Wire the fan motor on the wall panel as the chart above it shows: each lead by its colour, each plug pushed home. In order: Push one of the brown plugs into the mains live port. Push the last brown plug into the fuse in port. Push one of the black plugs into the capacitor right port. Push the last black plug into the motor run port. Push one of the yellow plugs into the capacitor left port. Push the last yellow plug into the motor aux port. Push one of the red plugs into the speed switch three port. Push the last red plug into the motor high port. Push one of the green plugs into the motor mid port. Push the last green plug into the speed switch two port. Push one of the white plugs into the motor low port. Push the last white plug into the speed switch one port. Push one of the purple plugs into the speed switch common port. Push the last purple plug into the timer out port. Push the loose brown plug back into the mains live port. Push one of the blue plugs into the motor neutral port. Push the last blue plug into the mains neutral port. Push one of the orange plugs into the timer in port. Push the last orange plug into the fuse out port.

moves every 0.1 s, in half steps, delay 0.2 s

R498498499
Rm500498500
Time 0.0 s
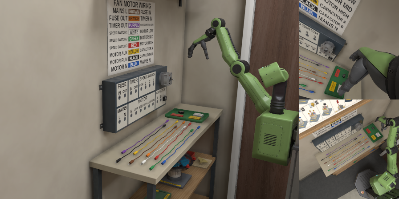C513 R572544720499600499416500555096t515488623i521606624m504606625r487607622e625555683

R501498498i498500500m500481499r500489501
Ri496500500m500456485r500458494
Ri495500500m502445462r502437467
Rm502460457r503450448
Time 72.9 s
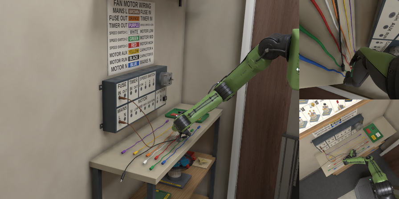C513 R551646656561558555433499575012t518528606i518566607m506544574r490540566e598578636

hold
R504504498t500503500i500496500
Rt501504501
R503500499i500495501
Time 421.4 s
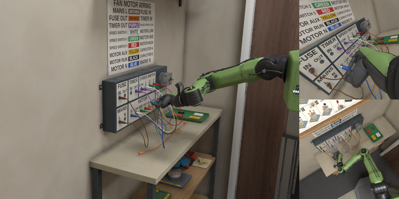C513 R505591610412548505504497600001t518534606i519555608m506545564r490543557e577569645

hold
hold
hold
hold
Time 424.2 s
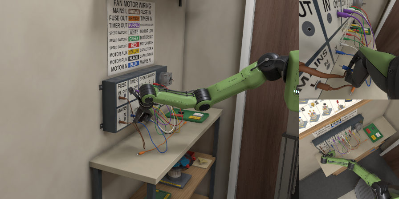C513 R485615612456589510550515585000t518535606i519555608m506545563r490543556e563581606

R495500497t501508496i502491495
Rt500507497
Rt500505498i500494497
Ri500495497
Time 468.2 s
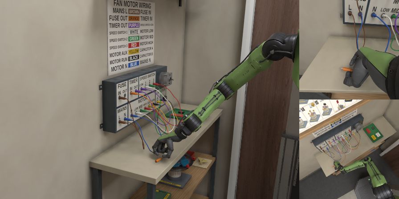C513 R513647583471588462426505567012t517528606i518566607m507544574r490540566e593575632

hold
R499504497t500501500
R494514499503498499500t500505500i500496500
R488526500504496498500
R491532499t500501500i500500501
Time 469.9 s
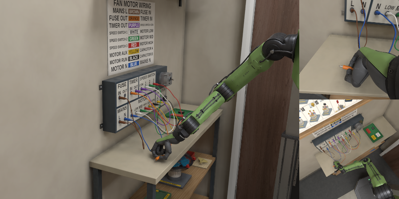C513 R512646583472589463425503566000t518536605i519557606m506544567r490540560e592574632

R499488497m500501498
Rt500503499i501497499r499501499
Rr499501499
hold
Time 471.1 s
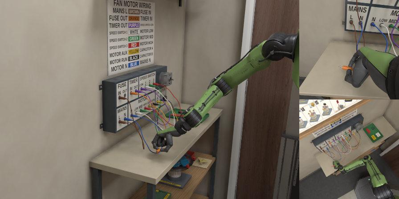C513 R512640583469588465424500565001t518535606i519557607m506544564r489542557e590571634

R518460483493542500500
R516428481494548506500
R503402490498542515500t500504499i500496498r500501500
R487388502502534520500i500495498
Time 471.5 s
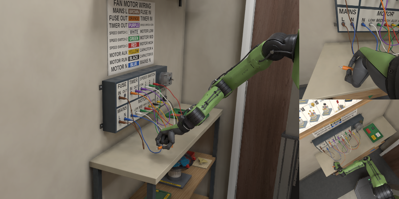C513 R515631581459586470445503583001t518535606i519557607m506544564r489542557e590573631

R472388511502532524500t501505498i501494497m500500499r500501499
R462392521501532529500t501506497
R455396529500534531500t501507497i501493496
R452400534500538531500t501508496i501492495
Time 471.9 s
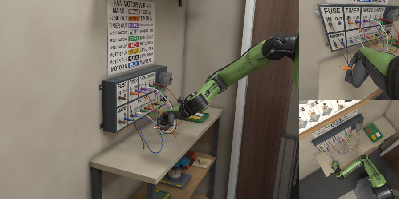C513 R509606584439577483467495594000t518535606i519557607m506544563r489543556e581565631

R449404542500542531500t501508497
R450414549500546528500m500501500
R446452559495554516500
R442494565489560503500
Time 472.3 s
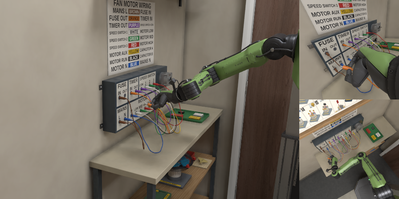C513 R500586594423564501494491599000t518535606i519557607m506544563r489543556e574558630

R445522549487556483500
R451528527483546466500
R456516506482532464500
R462500501484518469500
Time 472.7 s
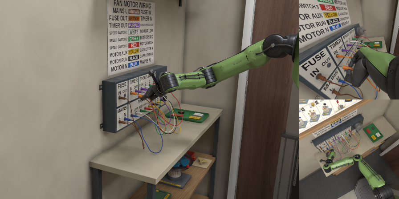C513 R490584609432568526534498594000t518536606i519557607m506545563r489543556e568559620

R467494501486510477500
R468494502485506482500
R468494502486504485500
R469496500487502490500
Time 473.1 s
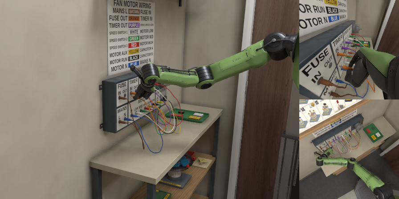C513 R484584612453585523547502588000t518536606i519557607m506545563r489543556e560555604

R477500496493500496500
Rt500505498i501494496
Rt500503500i501496498
hold
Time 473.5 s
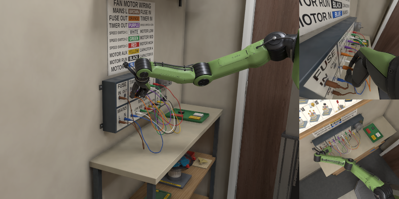C513 R481584612458589518548505588001t518535606i519557607m506545563r489543556e558551601

Rm500499501r500500501
Rt501504498
hold
hold
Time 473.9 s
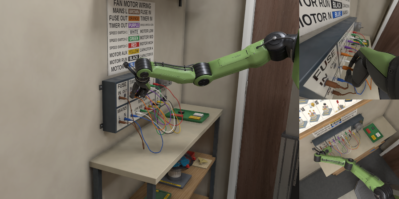C513 R481584612457589518548505588001t517535607i519557607m506545564r489543557e558551601

hold
hold
R488502493498498499500
R484502492497498498500
R480502495496498500500
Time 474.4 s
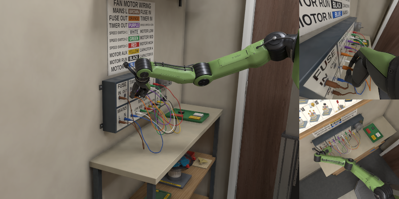C513 R481584612457589518548505588001t518535607i519557607m506544564r489543557e558551601

R478502498496500502500
R477500500496500502500
R479500499496500502500
R479500499496500502500
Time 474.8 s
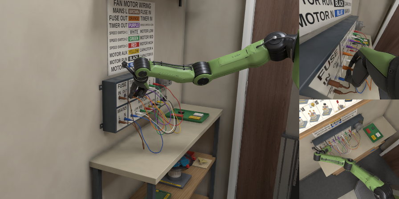C513 R478584613457589515547508588001t518535607i519557607m506544564r489543557e557549600

R480500498
R483500497i501495497
R485504498500500500500t501505498
Rt501506498i501494496m500501499r500500499
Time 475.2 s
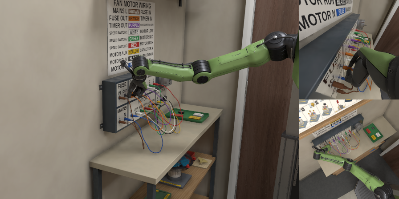C513 R477584613456589513547511588001t517535607i519557607m506544564r489543557e556548599

Rt501507497i501493495
Rt502507497i501492495
hold
R489502496t503508497
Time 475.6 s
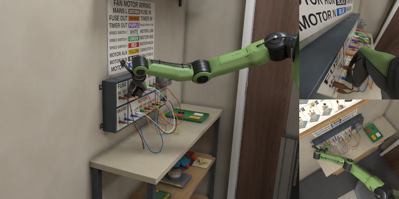C513 R476584614456589512547511588001t517535606i519557607m506545563r489543556e556548599

Rt502508497
hold
hold
R489500496500500500500t502510496i502490494
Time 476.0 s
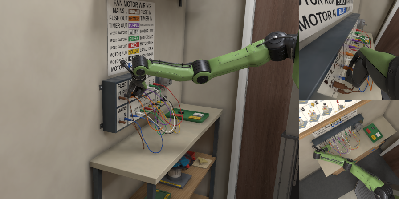C513 R476584614456589512547511588000t517535606i519557607m506545563r489543556e556548599

Rt503516491i503484489m500499501r500500501
R488500493t504519489i504482487
R487500495t504519489m501500500
R480500498497500501500i504481486m500501499r500500499
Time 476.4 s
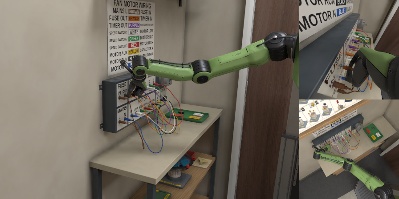C513 R476584614456589512547511588000t517536606i519557607m506545563r489543556e556548599

R474500501493500503500
R470500503493500503500
R469500505493498503500
R468502506495498504500
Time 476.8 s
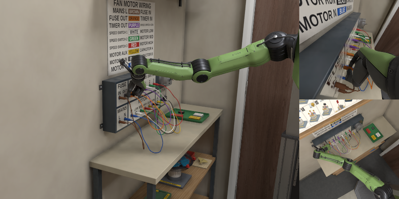C513 R475584614455589510547514587000t516537606i518557607m506545563r489543556e555547598

R469502505495500504500t505518488i504481487
R476502502
hold
R483502501502498501500
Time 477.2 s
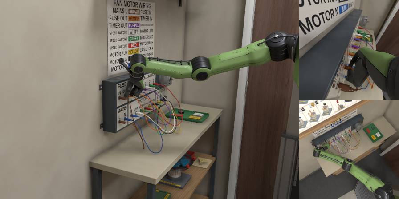C513 R473583614454588507547518586000t515538605i518558608m506545563r489543556e554544597

R487502499504498500500
hold
hold
R490500497501500498500
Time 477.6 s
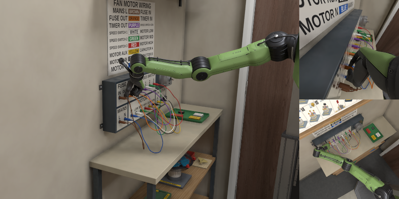C513 R473583614453588508547517587000t515538605i519558608m506545563r489543556e554545598

R494500494502500497500t504514492i503485491
Rt501505497i501494497
R493500496t499499500i500501500
Rt499498500i500502500
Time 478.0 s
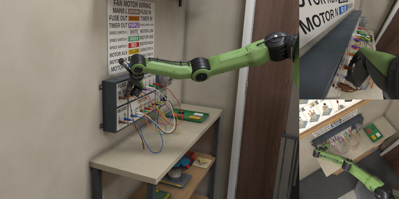C513 R473584614454589509547516587000t516538605i519557608m506545563r489543556e555545598

Rt499497501i499504500
Rt500496501i500504500
Rt500496501i500503500
Rt500498500
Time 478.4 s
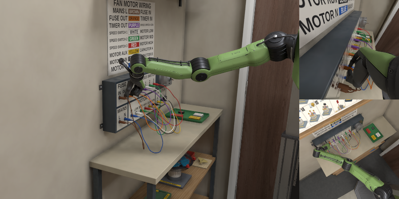C513 R474583615455589509547515587002t515535606i518560608m506545563r489543556e555545598

R495500492t501497500i499503500m500499505r500498504
R507490488503504495500t501492501i499508499m500499506r501497506
R519480484506506494500t501492501m500500506r501498508
R519474481508504498500t501495500m500500506
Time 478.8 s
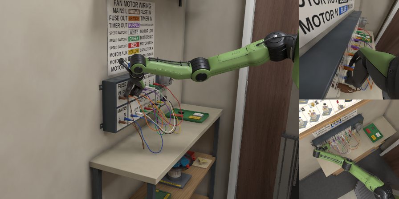C513 R474583614455589509547515587009t515531606i518564608m506545565r489542558e555546598

R513474478511498504500m500499505r500500504
R506482478516492512500m500499504
R505490480521488520500
R512500484527486525500
